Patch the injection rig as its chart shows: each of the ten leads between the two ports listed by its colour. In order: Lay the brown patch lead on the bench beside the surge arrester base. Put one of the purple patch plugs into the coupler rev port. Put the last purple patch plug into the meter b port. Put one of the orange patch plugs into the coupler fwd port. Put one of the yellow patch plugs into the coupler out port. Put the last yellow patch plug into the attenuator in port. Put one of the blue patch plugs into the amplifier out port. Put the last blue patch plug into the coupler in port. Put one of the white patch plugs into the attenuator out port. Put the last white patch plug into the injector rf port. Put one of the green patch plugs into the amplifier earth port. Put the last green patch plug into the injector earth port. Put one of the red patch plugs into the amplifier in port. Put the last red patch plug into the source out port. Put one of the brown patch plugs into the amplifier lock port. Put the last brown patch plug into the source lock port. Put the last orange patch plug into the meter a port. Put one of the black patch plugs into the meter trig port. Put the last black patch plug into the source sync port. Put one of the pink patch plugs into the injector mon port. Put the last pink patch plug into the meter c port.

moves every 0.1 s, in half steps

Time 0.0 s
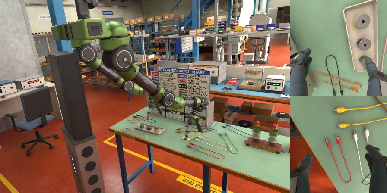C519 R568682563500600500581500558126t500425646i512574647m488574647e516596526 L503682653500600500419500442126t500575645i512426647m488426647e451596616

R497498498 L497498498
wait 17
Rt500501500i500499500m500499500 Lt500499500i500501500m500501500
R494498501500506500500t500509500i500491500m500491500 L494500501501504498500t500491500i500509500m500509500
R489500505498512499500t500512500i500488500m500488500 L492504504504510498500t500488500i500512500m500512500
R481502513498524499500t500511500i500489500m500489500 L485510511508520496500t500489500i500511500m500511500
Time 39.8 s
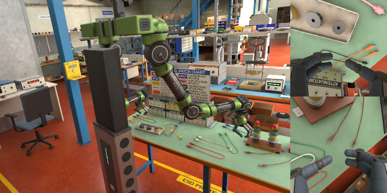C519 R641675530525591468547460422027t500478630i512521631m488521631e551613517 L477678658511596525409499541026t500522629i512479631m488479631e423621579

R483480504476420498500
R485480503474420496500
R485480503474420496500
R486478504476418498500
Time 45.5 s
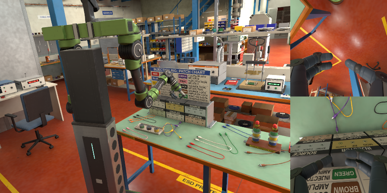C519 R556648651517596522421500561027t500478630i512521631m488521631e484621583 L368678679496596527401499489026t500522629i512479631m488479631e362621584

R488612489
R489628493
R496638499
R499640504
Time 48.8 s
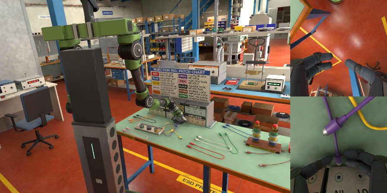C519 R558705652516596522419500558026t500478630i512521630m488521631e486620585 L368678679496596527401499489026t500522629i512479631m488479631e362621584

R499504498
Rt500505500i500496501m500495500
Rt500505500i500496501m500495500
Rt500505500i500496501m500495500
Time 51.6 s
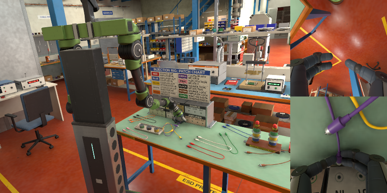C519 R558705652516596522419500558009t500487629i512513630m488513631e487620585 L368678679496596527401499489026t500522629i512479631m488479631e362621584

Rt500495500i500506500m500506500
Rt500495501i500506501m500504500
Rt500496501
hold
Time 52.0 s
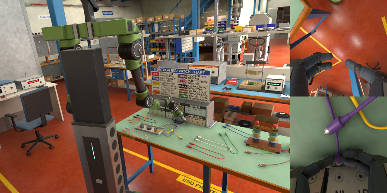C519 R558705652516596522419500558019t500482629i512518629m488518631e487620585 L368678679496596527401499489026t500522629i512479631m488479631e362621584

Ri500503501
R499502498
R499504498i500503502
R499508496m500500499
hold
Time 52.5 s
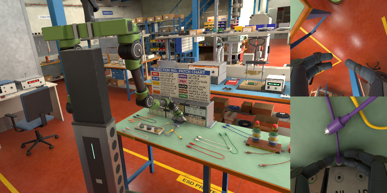C519 R558705652516596522419500558021t500481629i512519629m488518631e487620586 L368678679496596527401499489026t500522629i512479631m488479631e362621584

Ri500503503
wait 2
Rt500504500i500498502m500495500
Ri500497502
Rt500504500
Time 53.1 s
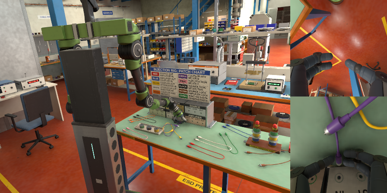C519 R558705652516596522419500558017t500483629i512518629m488515630e487620586 L368678679496596527401499489026t500522629i512479631m488479631e362621584

R499506496t500504500i500497501m500495500
Rt500504501i500497502m500495501
Rt500504501i500497502
Rt500499501i500497502m500501500
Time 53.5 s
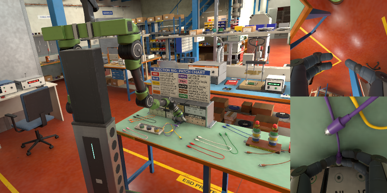C519 R558705652516596522419500558009t500487629i512515629m488512632e487620586 L368678679496596527401500489026t500522629i512479631m488479631e362621584

Rt500498500i500496501m500501499
Ri500496501
Ri500496501
Rt500502499i500500501m500498499
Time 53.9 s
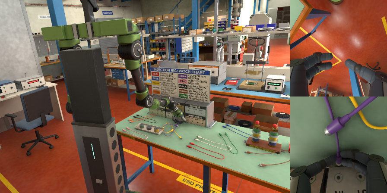C519 R558705652516596522419500558010t500486629i512512629m488513631e487620586 L368678679496596527401500489026t500522629i512479631m488479631e362621584

Rt500511493i500494497m500491495
Rt500519486i500488493m500485491
Rt500521483i500484491m500483489
Rt500518486
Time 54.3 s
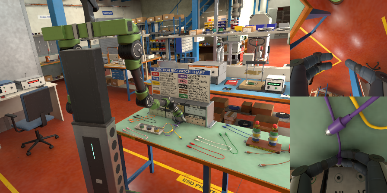C519 R558705652516596522419500558004t500491625i512512629m488512630e487620586 L368678679496596527401499489026t500522629i512479631m488479631e362621584

Rt500517488m500482489
hold
hold
hold
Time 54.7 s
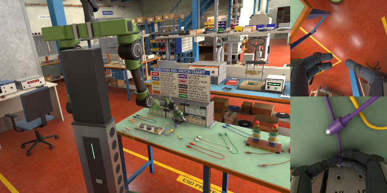C519 R558705652516596522419500558004t500491625i512512629m488512630e487620586 L368678679496596527401499489026t500522629i512479631m488479631e362621584

hold
R501506496499500498500
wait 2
R499502496
R499496496
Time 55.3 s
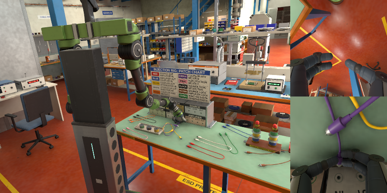C519 R558705652516596522419500558004t500491625i512512629m488512630e487620586 L368678679496596527401500489026t500522629i512479631m488479631e362621584

R501486496
R501472496
R501456496499500498500t500515490i500485491m500484490
R498442494499502496500t500512493i500488493m500486492
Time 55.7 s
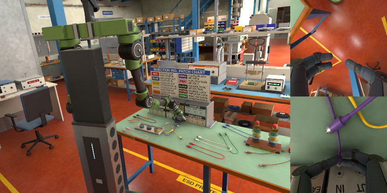C519 R558702652517596522419501558004t500491625i512512630m488512630e486620584 L368678679496596527401499489026t500522629i512479631m488479631e362621584

R497430492496504495500t500511494i500489494
R499420490493504492500
R501406489492506490500
R500396487490506489500t500513492i500487493
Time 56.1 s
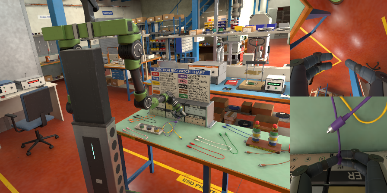C519 R558692651520596519420505560004t500491626i512512630m488512631e483621582 L368678679496596527401499489026t500522629i512479631m488479631e362621584

R499384484490508489500t500515490i500486491m500484490
R498372482489508485500t500517488i500484490m500482489
R497362480486510484500t500517487i500483489m500481488
R499354477485512480500
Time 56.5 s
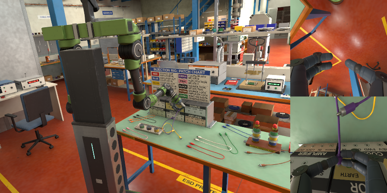C519 R559670648529595512424515563004t500491625i512512630m488512631e481622580 L368678679496596527401499489026t500522629i512479631m488479631e362621584

R498350475482514479500
R499348473482516479500
R499348473481518477500
R499352473481518477500
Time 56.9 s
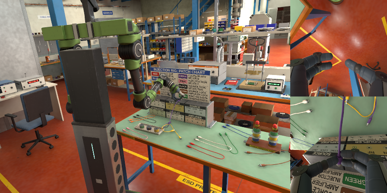C519 R559645643541591500432530567004t500491625i512512630m488512631e482621583 L368678679496596527401499489026t500522629i512479631m488479631e362621584

R497358472481518477500
R495364472482516479500
R495372472482516479500
R495378474485516480500
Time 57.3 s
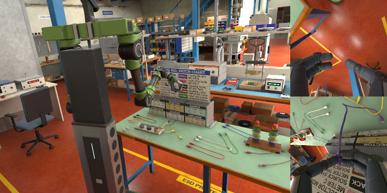C519 R559623639551585487443545569004t500491625i512512630m488512631e484620589 L368678679496596527401499489026t500522629i512479631m488479631e362621584

R496386476485516480500
R497390478487516481500
R495398479488516483500
R495404479489516485500
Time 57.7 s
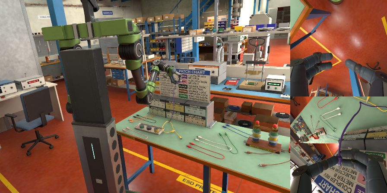C519 R558604635558578476454556569004t500491625i512512630m488512631e486617595 L368678679496596527401499489026t500522629i512479631m488479631e362621584

R494412481489514487500
R494418481490514489500
R492422484492514488500
R493426486492516490500
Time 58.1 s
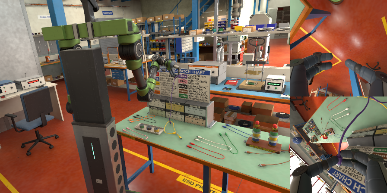C519 R557590632561572467464562569004t500491625i512512630m488512631e489615601 L368678679496596527401499489026t500522629i512479631m488479631e362621584

R491428486494516489500
R491430486495516491500
R491432486495516491500
R491434486495516491500
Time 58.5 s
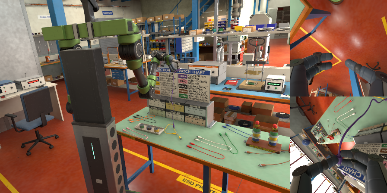C519 R556579630562567459474566570004t500491625i512512630m488512631e491612608 L368678679496596527401499489026t500522629i512479631m488479631e362621584

R492438488496514493500
R492442488496514493500
R492446490496514495500
R492452490496512495500
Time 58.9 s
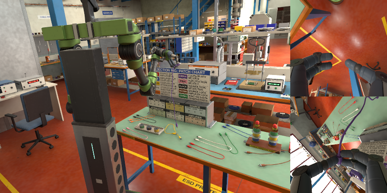C519 R555569628561564453482569570004t500491625i512512630m488512631e493608613 L368678679496596527401499489026t500522629i512479631m488479631e362621583

R493458492497512497500
R493464492497510497500
R494468494499508496500
R494474494499506496500
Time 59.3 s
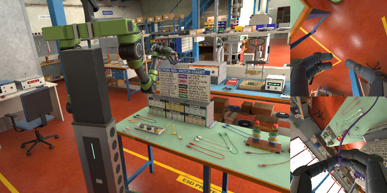C519 R554563628559562448487570570004t500491625i512512630m488512631e495605617 L368678679496596527401499489026t500522629i512479631m488479631e362621583

R494478494499506498500t500515490i500485491m500483490
R496482495499506498500t500512493i500488493m500486492
hold
hold
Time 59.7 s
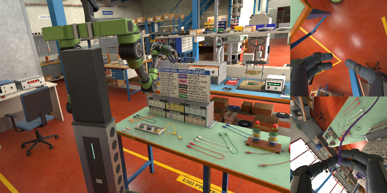C519 R553560627558561446491571570004t500491626i512512630m488512631e496604619 L368678679496596527401499489026t500522629i512479631m488479631e362621583

hold
hold
hold
hold
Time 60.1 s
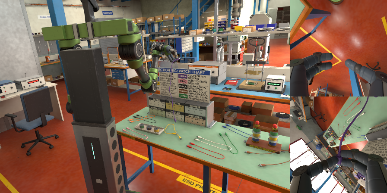C519 R554560627558561446491571570004t500491626i512512630m488512631e496604619 L368678679496596527401499489026t500522629i512479631m488479631e362621583

R497498497
hold
hold
R497500497
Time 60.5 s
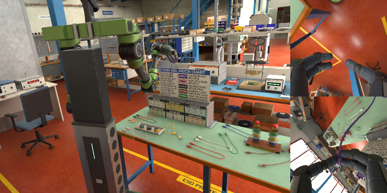C519 R553560627558561446491571570004t500491626i512512630m488512631e496604619 L368678679496596527401499489026t500522629i512479631m488479631e362621583

hold
hold
hold
hold
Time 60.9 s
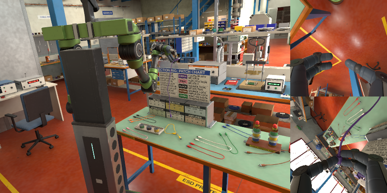C519 R553560627558561446491571570004t500491626i512512630m488512631e496604619 L368678679496596527401499489026t500522629i512479631m488479631e362621583

hold
hold
hold
hold
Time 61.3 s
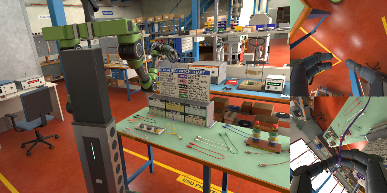C519 R553560627558561446491571570004t500491626i512512630m488512631e496604619 L368678679496596527401499489026t500522629i512479631m488479631e362621583

hold
hold
hold
hold
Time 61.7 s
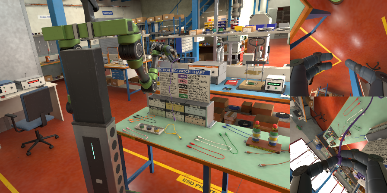C519 R553560627558561446491571570004t500491626i512512630m488512631e496604619 L368678679496596527401499489026t500522629i512479631m488479631e362621583

hold
hold
hold
hold
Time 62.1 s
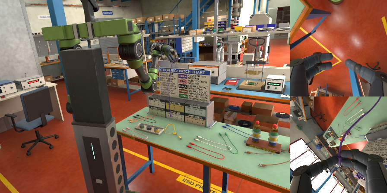C519 R553560627558561446491571570004t500491626i512512630m488512631e496604619 L368678679496596527401499489026t500522629i512479631m488479631e362621583

hold
hold
hold
hold
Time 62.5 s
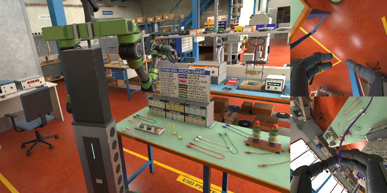C519 R553560627558561446491571570004t500491626i512512630m488512631e496604619 L368678679496596527401499489026t500522629i512479631m488479631e362621583

hold
hold
hold
hold
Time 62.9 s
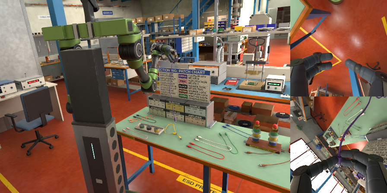C519 R553560627558561446491571570004t500491626i512512630m488512631e496604619 L368678679496596527401499489026t500522629i512479631m488479631e362621583

hold
hold
hold
hold
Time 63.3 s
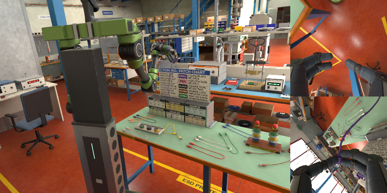C519 R553560627558561446491571570004t500491626i512512630m488512631e496604619 L368678679496596527401499489026t500522629i512479631m488479631e362621583

hold
hold
hold
hold
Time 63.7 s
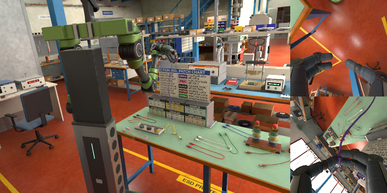C519 R553560627558561446491571570004t500491626i512512630m488512631e496604619 L368678679496596527401499489026t500522629i512479631m488479631e362621583

hold
hold
hold
hold
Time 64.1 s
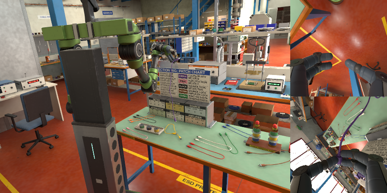C519 R553560627558561446491571570004t500491626i512512630m488512631e496604619 L368678679496596527401499489026t500522629i512479631m488479631e362621583

hold
hold
hold
R501498497
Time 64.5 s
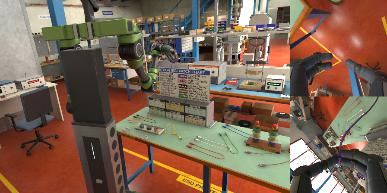C519 R553560627558561446491571570004t500491626i512512630m488512631e496604619 L368678679496596527401499489026t500522629i512479631m488479631e362621583

R505500496501498502500
R513502495503496503500
R519506494504494505500
R527508493504494505500
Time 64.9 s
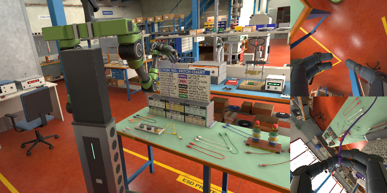C519 R555560627558562447489570571004t500491626i512512630m488512631e497604618 L368678679496596527401499489026t500522629i512479631m488479631e362621583

R531512492506492506500
R532516493506492506500
R529518492506492506500
R527516493506492504500
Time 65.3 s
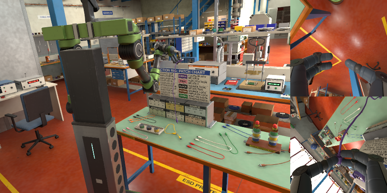C519 R560563626558566452483567572004t500491626i512512630m488512631e499604617 L368678679496596527401499489026t500522629i512479631m488479631e362621583

R527514493506492504500
R528514495504492507500
R530514494504492507500
R530516494504494507500
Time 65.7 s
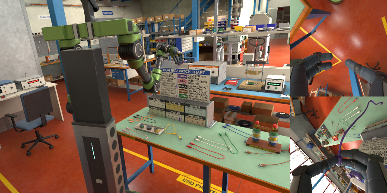C519 R565566626557569456478565573004t500491626i512512630m488512631e501604615 L368678679496596527401499489026t500522629i512479631m488479631e362621583

R525516493506494504500
R519514494506494504500
R513512494
R511516494503496503500
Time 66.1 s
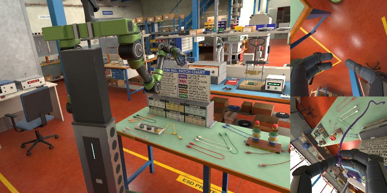C519 R569568625557572460474562574004t500491626i512512630m488512631e502605614 L368678679496596527401499489026t500522629i512479631m488479631e362621583

R511524494503496503500
R513542495504492507500
R515560495505490509500
R514588493508488512500
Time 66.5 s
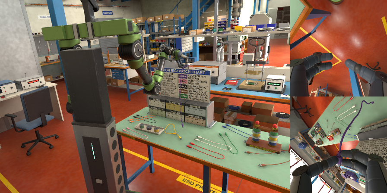C519 R571574625556574463469560574004t500491626i512512630m488512631e502607610 L368678679496596527401499489026t500522629i512479631m488479631e362621583

R512610492509488514500
R506632492512486517500
R501646496512484517500t500514491i500486492m500484491
R493654498513484519500t500516489i500484490m500483489
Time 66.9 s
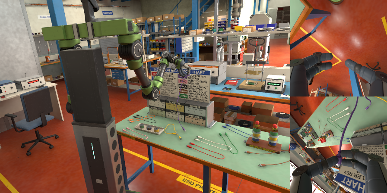C519 R573594624552581472459552575004t500491626i512512630m488512631e497614600 L368678679496596527401499489026t500522629i512479631m488479631e362621583

R484656503513482519500t500518487i500483489m500481488
R472652510515482520500
R458648519515482520500
R443640530518482521500
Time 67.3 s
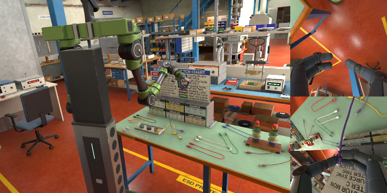C519 R569620626545588483446542573004t500491626i512512630m488512631e489619588 L368678679496596527401499489026t500522629i512479631m488479631e362621584

R431632538518480521500
R419624547518480521500
R412618553518478521500
R409614556519478523500
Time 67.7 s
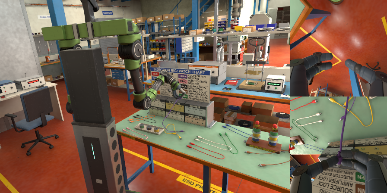C519 R557642633535593496434528570004t500491626i512512630m488512631e481622580 L368678679496596527401499489026t500522629i512479631m488479631e362621584

R406610560519478523500
R407608561519480523500
R406608564519480523500
R408608565518480521500
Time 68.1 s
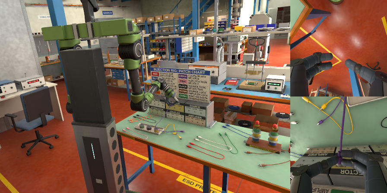C519 R544658643525597507425514565004t500491626i512512630m488512631e477622575 L368678679496596527401499489026t500522629i512479631m488479631e362621584

R411610568518480521500
R419610572518482521500
R431612576517484519500
R451612578514486516500
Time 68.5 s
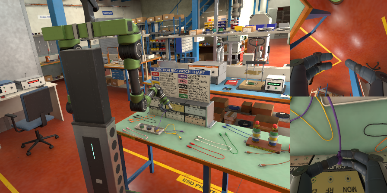C519 R528678656510598519417498556004t500491626i512512630m488512631e476622575 L368678679496596527401499489026t500522629i512479631m488479631e362621584

R473608575513488513500
R497592566
R514574554506496504500
R522550541
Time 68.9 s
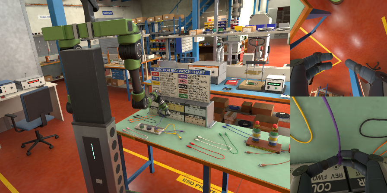C519 R526695668504597525415490551004t500491626i512512630m488512631e479621584 L368678679496596527401499489026t500522629i512479631m488479631e362621584

R520534527
hold
R506506504t500516488i500484490m500482488
Rt500514491i500486492m500484491
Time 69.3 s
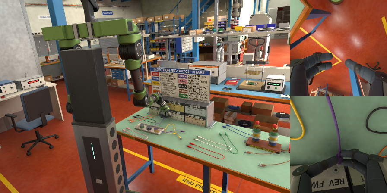C519 R528699672503597525415490551004t500491626i512512630m488512631e481620589 L368678679496596527401499489026t500522629i512479631m488479631e362621584

Rt500512493i500488493m500486492
hold
hold
hold
hold
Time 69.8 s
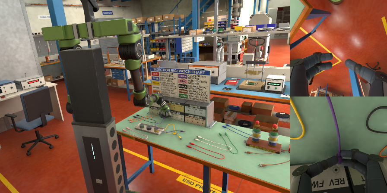C519 R528699672504597525415490551004t500491626i512512630m488512631e481620589 L368678679496596527401499489026t500522629i512479631m488479631e362621584

R500500500
hold
hold
R499498498
hold
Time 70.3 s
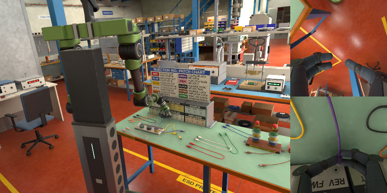C519 R528699672504597525415490551004t500491626i512512630m488512631e481620589 L368678679496596527401499489026t500522629i512479631m488479631e362621584

hold
hold
R504498499
R508496499501498502500
R515494499499496503500
